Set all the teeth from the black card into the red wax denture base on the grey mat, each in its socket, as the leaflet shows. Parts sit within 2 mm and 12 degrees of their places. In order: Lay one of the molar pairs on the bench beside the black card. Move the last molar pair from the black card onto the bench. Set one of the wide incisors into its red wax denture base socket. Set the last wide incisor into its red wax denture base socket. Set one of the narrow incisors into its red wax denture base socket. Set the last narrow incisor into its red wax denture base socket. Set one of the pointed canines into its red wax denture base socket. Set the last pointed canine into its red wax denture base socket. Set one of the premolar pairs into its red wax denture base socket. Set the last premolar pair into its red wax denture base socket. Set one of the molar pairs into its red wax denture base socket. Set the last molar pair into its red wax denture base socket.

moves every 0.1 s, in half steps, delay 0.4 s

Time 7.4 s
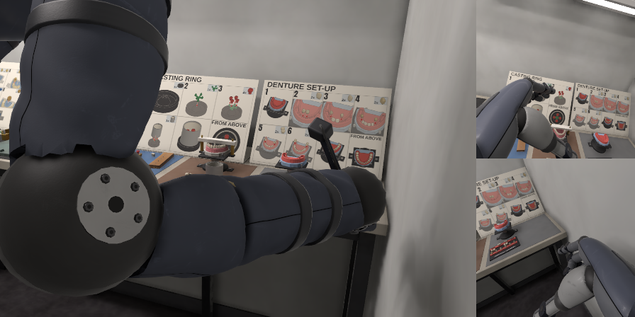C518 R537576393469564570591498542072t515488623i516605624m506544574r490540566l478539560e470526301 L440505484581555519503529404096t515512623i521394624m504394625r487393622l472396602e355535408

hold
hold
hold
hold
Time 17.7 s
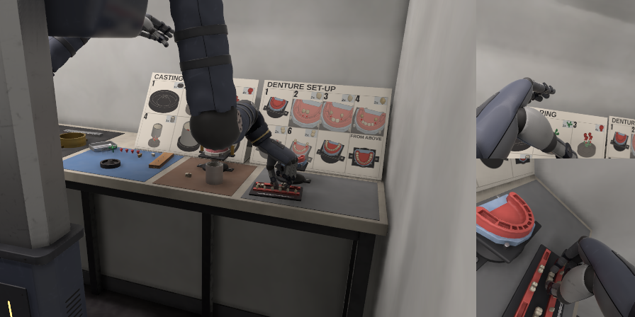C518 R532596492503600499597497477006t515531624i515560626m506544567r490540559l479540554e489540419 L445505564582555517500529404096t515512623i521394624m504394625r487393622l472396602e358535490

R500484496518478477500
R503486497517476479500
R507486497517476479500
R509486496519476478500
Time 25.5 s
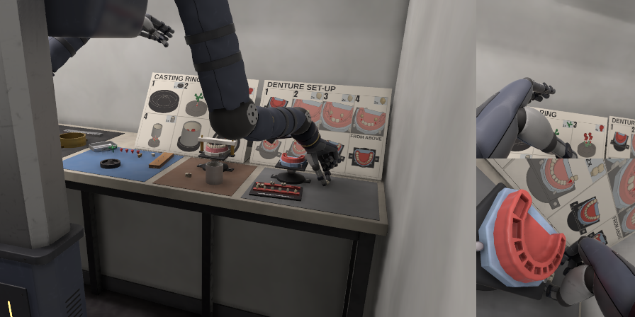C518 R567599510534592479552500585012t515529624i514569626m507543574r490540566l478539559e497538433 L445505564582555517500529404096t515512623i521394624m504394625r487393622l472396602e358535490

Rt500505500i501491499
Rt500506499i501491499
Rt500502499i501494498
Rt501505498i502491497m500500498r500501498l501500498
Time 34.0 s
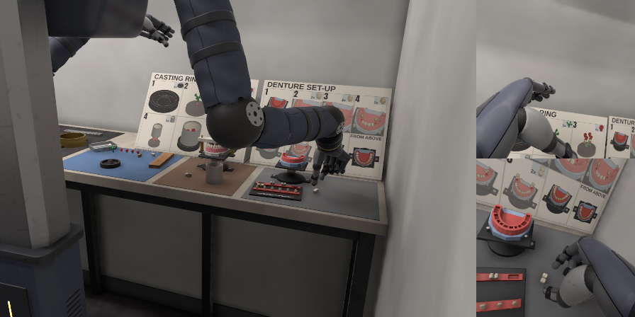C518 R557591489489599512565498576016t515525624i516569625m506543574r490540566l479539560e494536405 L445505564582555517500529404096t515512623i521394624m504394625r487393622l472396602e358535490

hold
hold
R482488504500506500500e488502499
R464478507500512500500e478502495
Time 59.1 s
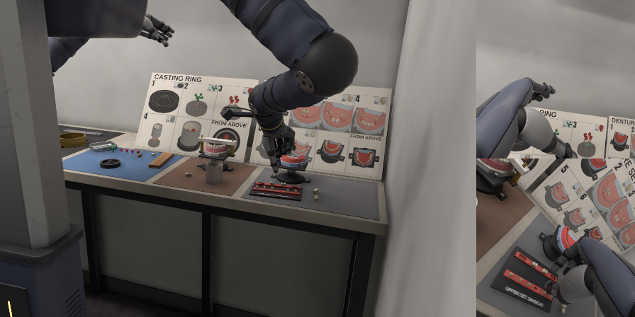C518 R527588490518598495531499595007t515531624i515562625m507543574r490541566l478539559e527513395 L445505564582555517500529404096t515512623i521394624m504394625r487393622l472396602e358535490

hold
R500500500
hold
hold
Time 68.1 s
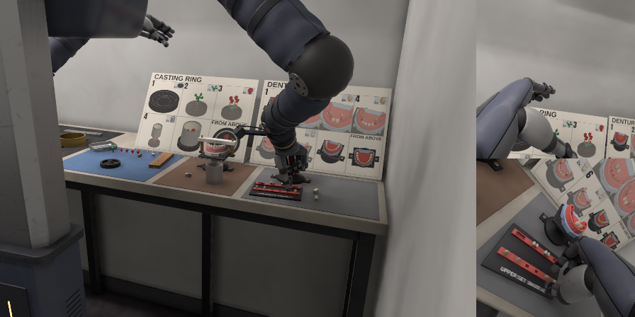C518 R536594486518598494532500595007t515531624i515563626m506543574r490540566l479539560e528511393 L445505564582555517500529404096t515512623i521394624m504394625r487393622l472396602e358535490

R500512500
hold
R498502501
hold
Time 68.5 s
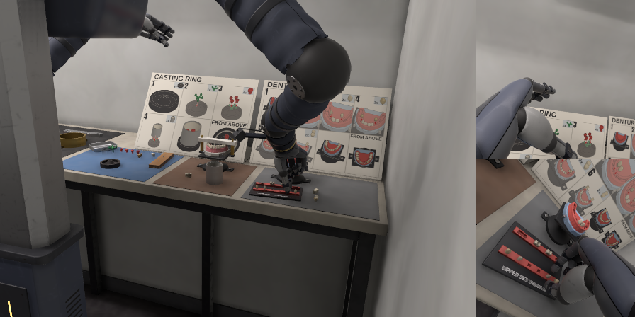C518 R536596486518598494532500595007t515531624i515563626m506543574r490540566l479539560e527513394 L445505564582555517500529404096t515512623i521394624m504394625r487393622l472396602e358535490

hold
Rt500503500i501494499
Rt500504500i501493499
hold
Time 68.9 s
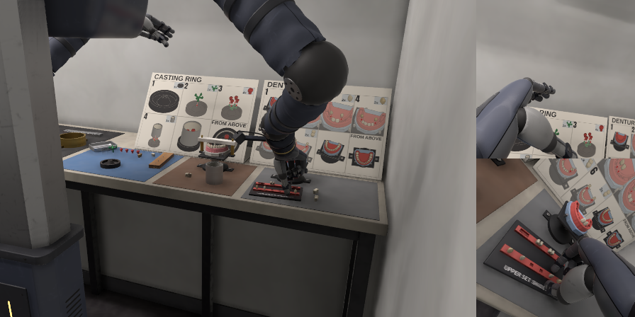C518 R536597486518598494532500595007t515531624i515563626m506543574r490540566l479539560e526513394 L445505564582555517500529404096t515512623i521394624m504394625r487393622l472396602e358535490

Rt500504500i500496500
R499500498t500503500i500501500
Rt500503500
Rt500504500
Rt500504500
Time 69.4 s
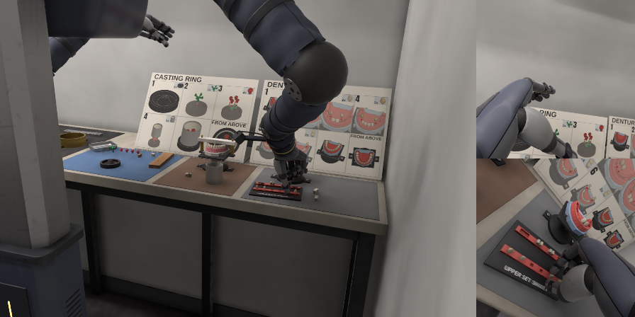C518 R536597486518598494532500595001t515535624i516558625m506543574r490540566l479539560e526513394 L445505564582555517500529404096t515512623i521394624m504394625r487393622l472396602e358535490

Rt500500499i500499500
Rt500503499i500494499m500500499r500500498l500500498
Rt500502499i500495499m500500497r500500497
Rt500503499l500500497
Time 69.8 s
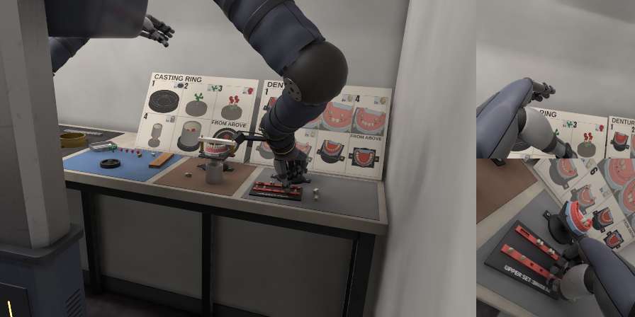C518 R536597486518598494532500595000t515538624i516559625m506543574r490540566l479539560e526513394 L445505564582555517500529404096t515512623i521394624m504394625r487393622l472396602e358535490

Rm500500497r500500497
Rm500500497l500501498
Ri501497499r500501498
Rl500501499
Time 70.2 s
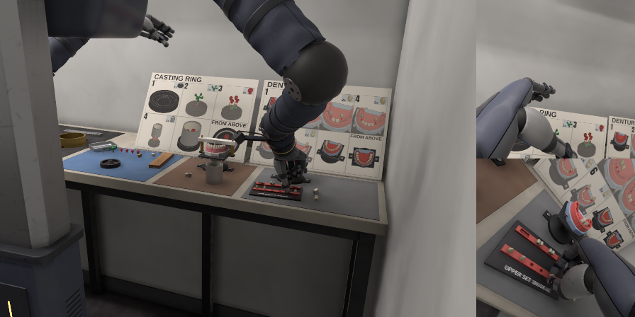C518 R536597486518598494532500595000t515539624i516557625m506544572r490540564l479539558e526513394 L445505564582555517500529404096t515512623i521394624m504394625r487393622l472396602e358535490

R500498500m500500499
R500494500
R500490500i500497499
R500486500
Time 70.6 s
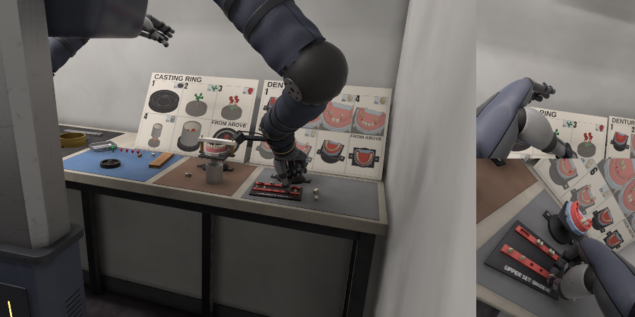C518 R536597486518598494532500595000t515540623i516557625m506544569r490540562l479540556e526513394 L445505564582555517500529404096t515512623i521394624m504394625r487393622l472396602e358535490

R501470502500496500500t501503500e523474498
R503450507502492499500e538458501
R506436519502482499500r499501499e552444508
R510430533503472501500
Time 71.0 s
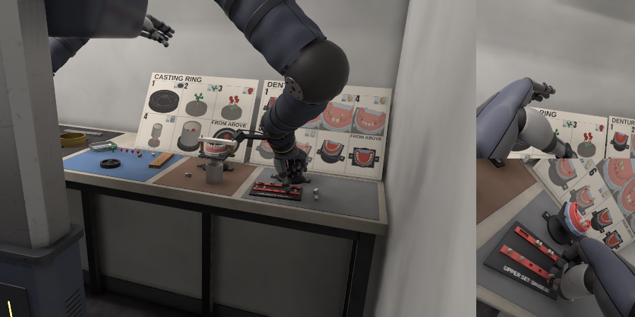C518 R536596486518598494532500595000t515540623i516556625m506544568r490541561l478540555e527512394 L445505564582555517500529404096t515512623i521394624m504394625r487393622l472396602e358535490

R515440548504466500500
R519456557504464500500
R521474567504466500500t500504499i500496499l501500499
R524488573505468502500m500500499r500500499
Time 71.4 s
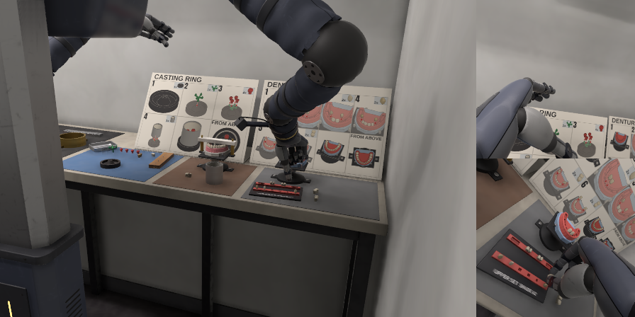C518 R537584489519598497522498598000t515540624i516556625m506544568r490541561l478540555e538500396 L445505564582555517500529404096t515512623i521394624m504394625r487393622l472396602e358535490

R520502559503478503500i501495499
R516510541503488501500t501505498m500500498r500500499l500500499
R507512521
R502506510t501506498
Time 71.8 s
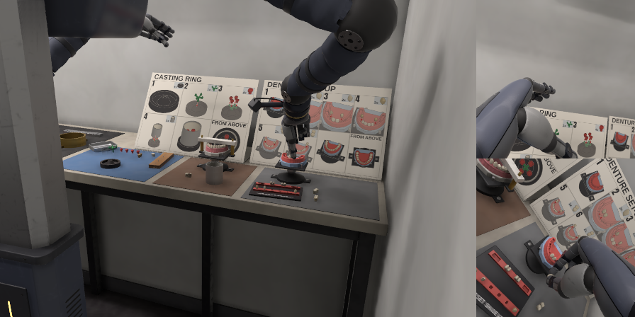C518 R541576503519598505495495600000t515540624i516556625m506544568r490542561l479540555e547492408 L445505564582555517501529404096t515512623i521394624m504394625r487393622l472396602e358535490

hold
R500502500
hold
hold
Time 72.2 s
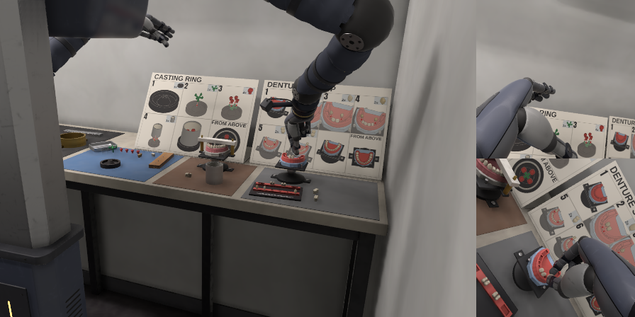C518 R544578511517598508487494599000t515541624i516556626m506544567r490541560l478540554e548494413 L445505564582555517500529404096t515512623i521394624m504394625r487393622l472396602e358535490

R500504500
R502506499
R502506499500502500500
R500508500
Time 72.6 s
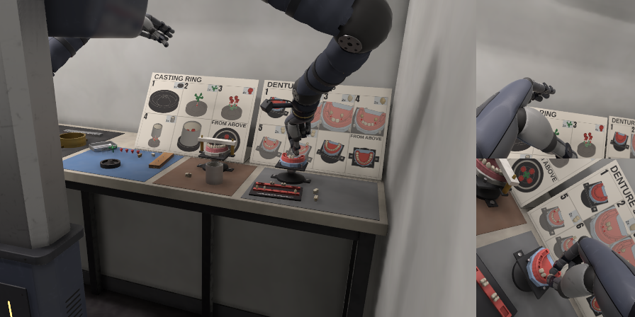C518 R544578511517598509487494599000t515541624i516556626m506544566r490541559l478540554e548494413 L445505564582555517500529404096t515512623i521394624m504394625r487393622l472396602e358535490

R498508501
R500506500
R500506500
R500506500
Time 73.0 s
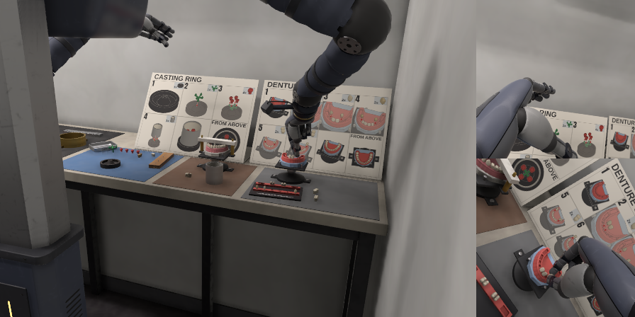C518 R544580511517598508488494599000t515541624i516556626m506544566r490541559l478540554e547496414 L445505564582555517500529404096t515512623i521394624m504394625r487393622l472396602e358535490

R500504500
hold
hold
Rt500504499i500496499
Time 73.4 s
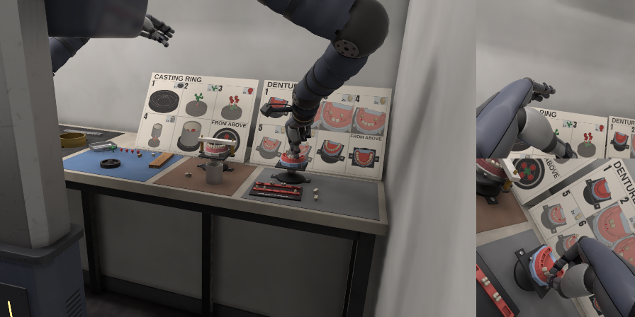C518 R544581511517598508488494599000t515541624i516556626m506544566r490541559l478540554e546497414 L445505564582555517500529404096t515512623i521394624m504394625r487393622l472396602e358535490

Rt500501500i500499500
Rt500499500i500501500
Rt500498500i500502500
Rt500497500i500503500
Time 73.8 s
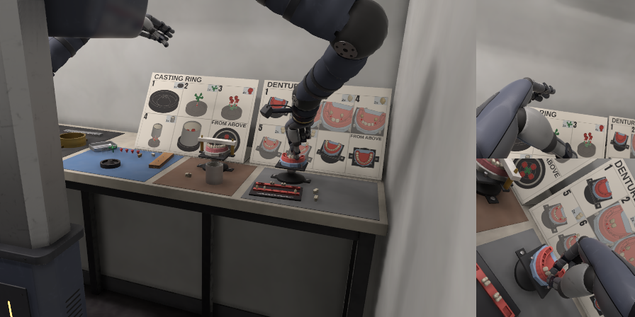C518 R544581511517598508488494599000t515541624i516556626m506544566r490541559l478540554e546497414 L445505564582555517500529404096t515512623i521394624m504394625r487393622l472396602e358535490

Rt500496500i499505500
Rt500493500i499505500m500500502r500500502l500500502
Rm500501504r500499505
hold
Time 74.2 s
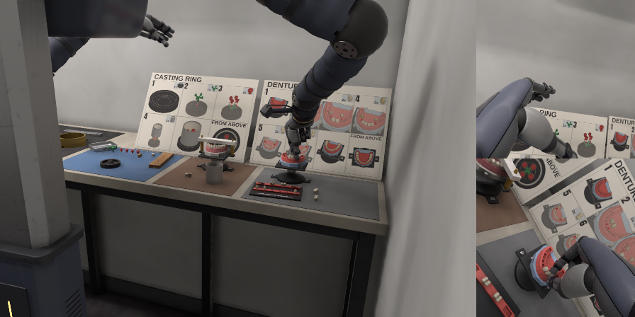C518 R544581511517598508488494599000t515539624i516557626m506544566r490541559l478540554e546497414 L445505564582555517500529404096t515512623i521394624m504394625r487393622l472396602e358535490

Rt500498500m500501503r500499503l500500502
Rm500500502r500500502
Rm500500502r500500502
R500498500m500500502l501500501
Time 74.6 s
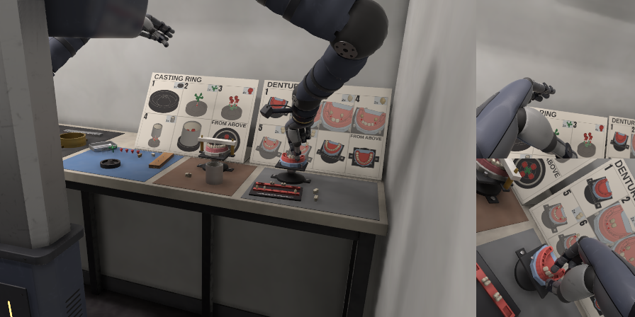C518 R544581511517598508488494599006t515533624i515562626m506544569r490541563l478540556e546497414 L445505564582555517500529404096t515512623i521394624m504394625r487393622l472396602e358535490

R500488500
R497478497l501500501
R485474487500502500500m500499501l500499501
R471474474499506498500
R447486455497518499500m500499501
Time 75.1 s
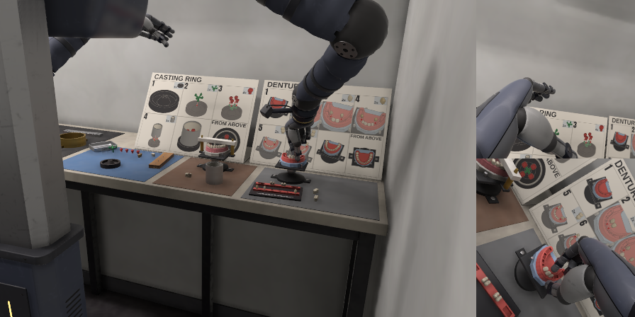C518 R544581511517598508488494599007t515532624i515563626m506545572r490540566l478540558e547496414 L445505564582555517500529404096t515512623i521394624m504394625r487393622l472396602e358535490

R435502441496528500500l501500501
R435518441496534500500l501500501
R442532449496536500500
R449550455496534500500
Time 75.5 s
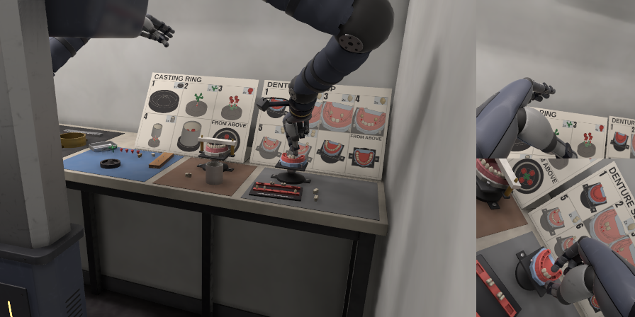C518 R537576505518598506495495600007t515531624i515563626m507544574r490540566l478539559e545495407 L445505564582555517500529404096t515512623i521394624m504394625r487393622l472396602e358535490

R457564462496532500500
R472562477496522500500
R487550490497510499500
R495530498498504501500
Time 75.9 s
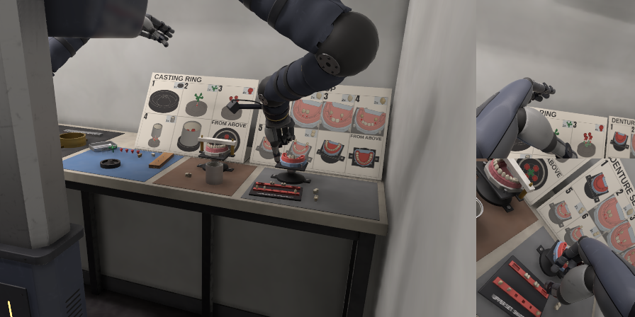C518 R526581494519598499518497598007t515531624i515563626m507543574r490540566l479539560e532509397 L445505564582555517500529404096t515512623i521394624m504394625r487393622l472396602e358535490

R497514499
R499504498500500500500
hold
hold
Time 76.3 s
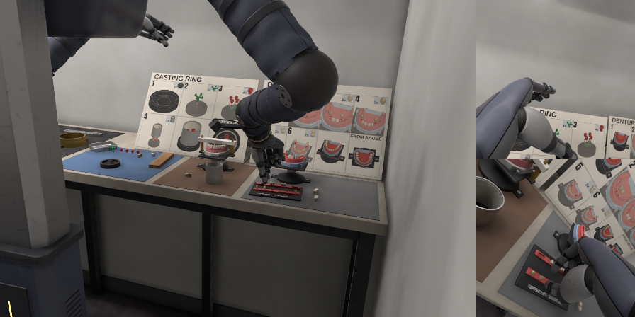C518 R521593490518598494531500595007t515531624i515563626m507543574r490540566l479539560e522518395 L445505564582555517500529404096t515512623i521394624m504394625r487393622l472396602e358535490

hold
R501510502
R501518502
R500516500
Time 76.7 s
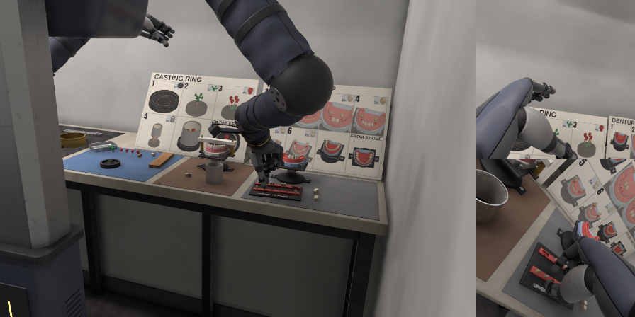C518 R520594489518598494532500595007t515531624i515563626m507543574r490540566l479539560e522518395 L445505564582555517500529404096t515512623i521394624m504394625r487393622l472396602e358535490

R499510498
R498506501
hold
R500500500
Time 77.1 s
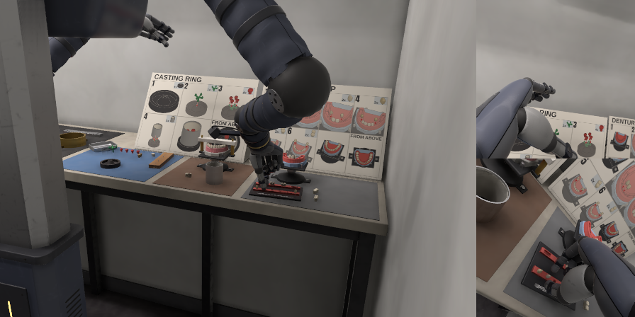C518 R521596490518598494532500595007t515531624i515563626m507543574r490540566l479539560e521519396 L445505564582555517500529404096t515512623i521394624m504394625r487393622l472396602e358535490

hold
Rt500503501i501495500
Rt500504501i501494500
R501500497t500505500i501494500
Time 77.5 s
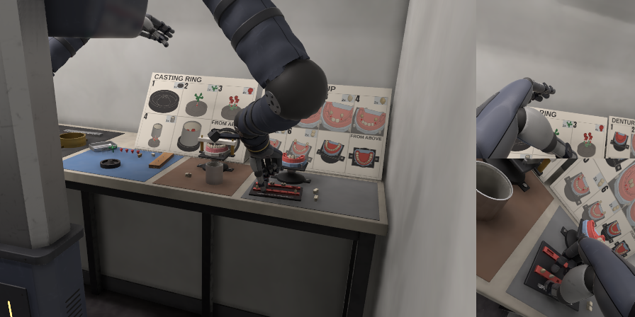C518 R520598490518598494532500595007t515531624i515563626m507543574r490540566l479539560e520520396 L445505564582555517500529404096t515512623i521394624m504394625r487393622l472396602e358535490

Rt500506500i500493500e505496502
Rt500506499i500499499
Rt500505500i500499499
Rt500502499i501493498
Rt501505498i502488497m500500498r500500498l500500498
